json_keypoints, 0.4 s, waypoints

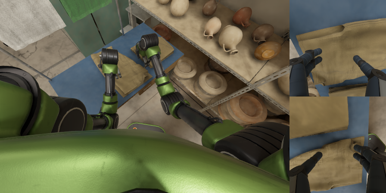R 602 113 898, 0 0 -100, -69 -72 0, 79, tips 0 -49 146, 12 48 147, -12 47 147. L 483 281 898, 0 0 -100, 82 58 0, 79, tips 0 49 146, 12 -48 146, -12 -48 147. Base. Camera 84 13 1550, 35 5 -93, 16 -99 0
{"right": {"points": [601.5, 112.9, 1018.1, 636.2, 148.7, 898.2, 567.7, 77.2, 897.9], "thumb": [0.0, -48.5, 145.8], "index": [11.5, 48.1, 147.0], "middle": [-11.5, 47.1, 147.0]}, "left": {"points": [482.4, 281.2, 1018.1, 523.1, 309.7, 898.1, 442.2, 252.5, 898.0], "thumb": [0.0, 48.7, 145.7], "index": [11.5, -47.5, 146.4], "middle": [-11.5, -47.5, 146.5]}, "base": [0.0, 0.0, 0.000]}

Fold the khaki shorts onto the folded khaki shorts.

{"right": {"points": [605.4, 110.0, 1016.2, 639.9, 146.2, 896.3, 571.0, 74.3, 896.1], "thumb": [0.0, -48.8, 145.8], "index": [11.5, 48.5, 147.0], "middle": [-11.5, 47.5, 147.0]}, "left": {"points": [486.2, 278.3, 1017.1, 526.8, 307.2, 897.1, 445.4, 249.6, 897.1], "thumb": [0.0, 49.0, 145.7], "index": [11.5, -47.9, 146.4], "middle": [-11.5, -47.9, 146.5]}, "base": [58.0, -38.2, 0.177]}
